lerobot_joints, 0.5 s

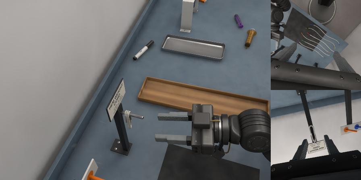R joints -8 33 -44 140 68 -32 -12, 449 -318 1053, 97 -17 -14, 18 98 0, 49. L joints 130 -5 -87 115 -69 35 -142, 313 -48 1251, 0 0 -100, 0 100 0, 110. Torso joints 847. Camera 470 -19 1563, 6 -64 -77, -100 0 -9
{"right_j1.pos": -8.2, "right_j2.pos": 32.9, "right_j3.pos": -43.9, "right_j4.pos": 140.0, "right_j5.pos": 68.0, "right_j6.pos": -31.7, "right_j7.pos": -11.6, "right_grip.pos": 45, "left_j1.pos": 130.2, "left_j2.pos": -5.3, "left_j3.pos": -87.5, "left_j4.pos": 115.4, "left_j5.pos": -68.6, "left_j6.pos": 34.7, "left_j7.pos": -141.6, "left_grip.pos": 100, "t1.pos": 847.2}

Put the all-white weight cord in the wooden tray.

{"right_j1.pos": 0.7, "right_j2.pos": 25.5, "right_j3.pos": -37.7, "right_j4.pos": 130.1, "right_j5.pos": 69.0, "right_j6.pos": -36.6, "right_j7.pos": -13.8, "right_grip.pos": 34, "left_j1.pos": 130.3, "left_j2.pos": -5.3, "left_j3.pos": -87.4, "left_j4.pos": 115.4, "left_j5.pos": -68.7, "left_j6.pos": 34.8, "left_j7.pos": -141.6, "left_grip.pos": 100, "t1.pos": 846.6}
